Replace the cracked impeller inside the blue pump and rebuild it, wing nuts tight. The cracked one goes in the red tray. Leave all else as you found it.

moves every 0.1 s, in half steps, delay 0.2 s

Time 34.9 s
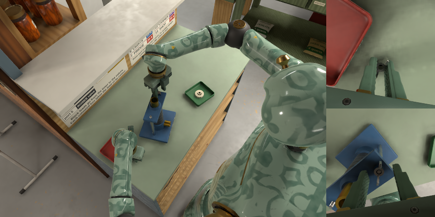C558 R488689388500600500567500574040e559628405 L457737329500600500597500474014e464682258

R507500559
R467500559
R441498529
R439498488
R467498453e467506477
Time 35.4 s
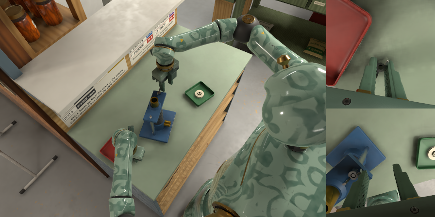C558 R494689397500600500567500574040e565627408 L457737329500600500597500474014e464682258

R505498438e498508499
R540500448
R564500478
R556498518
R524498552
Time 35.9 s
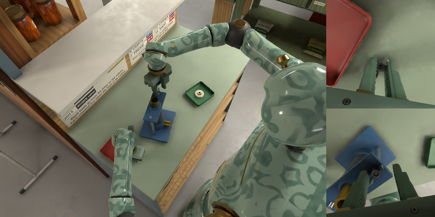C558 R489688389500600501567500574040e560628405 L457737329500600500597499474014e464681258

R484500561
R449500546
R440500509
R454498467
R488498443
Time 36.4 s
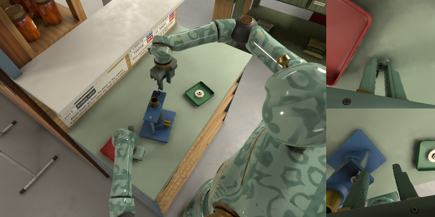C558 R491688398500600500567500574040e563628407 L457737329500600500597500474014e464682258

R527498440
R555498464
R564498502
R539498539
R501500563
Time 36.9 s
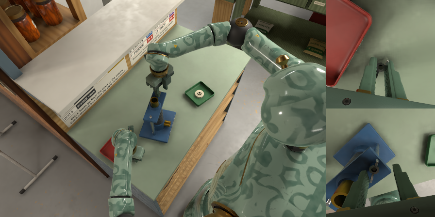C558 R491688388500600501567500574040e561627406 L457737329500600500597499474014e464681258

R463498553
R438498523
R444498482
R473498449e468508480
R513498442
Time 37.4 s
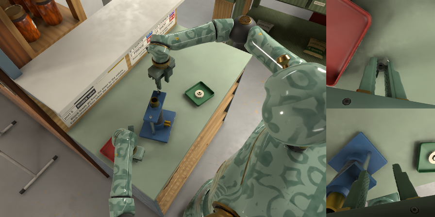C558 R491688398500600500567500574040e561627406 L457737329500600499597500474014e464681258

R548498452
R561500483
R552498525
R519500553
R477500562
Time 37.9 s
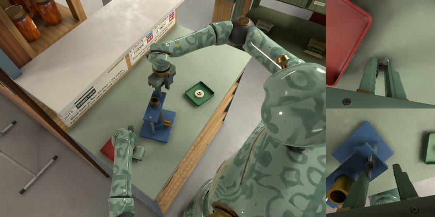C558 R493688388499600501567500574040e563627407 L457737329500600500597500474014e464682258

R448498539
R437498501
R460498463
R496498438
R531498444
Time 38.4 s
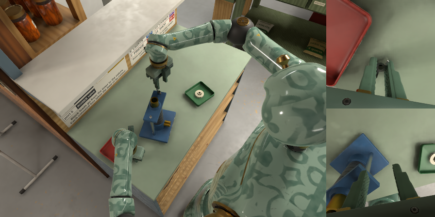C558 R489688398500600500567500574040e560627405 L457737329500600499597500474014e464681258

R552498470
hold
R492500498
R463506498
R465516499
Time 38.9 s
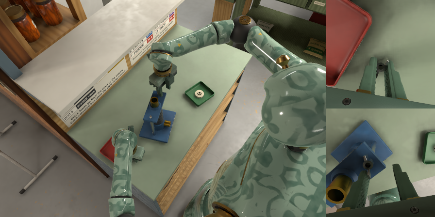C558 R493687388499600501567500574040e563627407 L457737329500600500597500474014e464682258

R483516503
R495508502
hold
hold
hold
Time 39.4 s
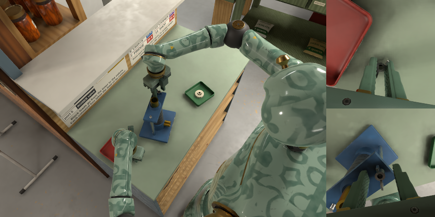C558 R487690388500600500567500574040e557628403 L457737329500600500597500474014e464682258

R502500501500500500460
hold
hold
R502500501
hold
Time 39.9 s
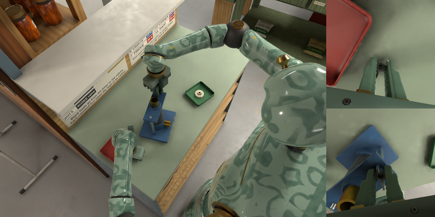C558 R487690388500600500567500574015e557628403 L457737329500600500597500474014e464682258

hold
R500498500500492500500
R500494500500476500500
R500490500500474500500
R502488501500484500500
R502490501
hold
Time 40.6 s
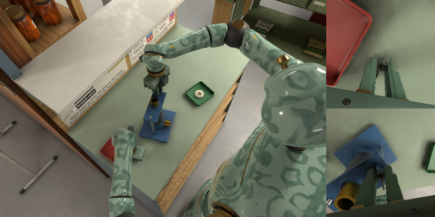C558 R487689388500600500558500582015e557627403 L457737329500600500597500474014e464682258

hold
hold
L500500500500500500540
L500500500500500500540
L500500500500500500540
L501500498500500500531
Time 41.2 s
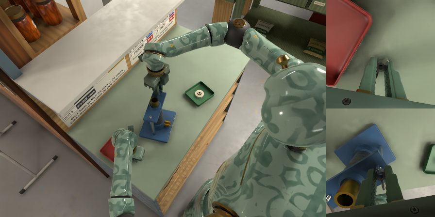C558 R487688388500600500556500583015e558626403 L457737329500600500597500474016e464681258

hold
L500500500
R501490498 L500490500
R503474499e502494501 L500474500
R515470501500508500500 L502450501
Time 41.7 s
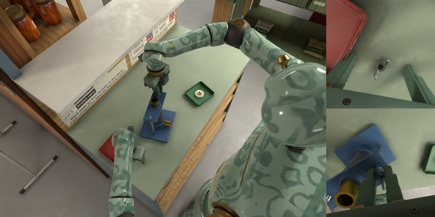C558 R487688388500600500556500583015e558626403 L457737329500600500597500474078e464682258

R538484500500520500500 L502426501
R556512503500530500500 L505408507
R569544504500536500500 L514400518500502500500e472452522
R573566504498540499500 L520402532e476450540
R574576503498542499500 L528408547
